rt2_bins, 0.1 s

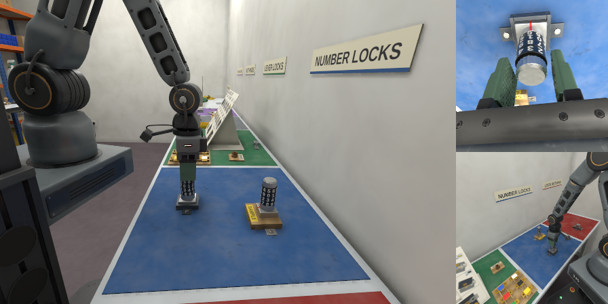R 122 -303 99, 0 1 -100, 92 40 0, 43. Base. Camera -374 -503 338, 93 18 -32, 20 -98 5

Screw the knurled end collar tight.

0 128 128 128 128 128 172 137 128 128 128
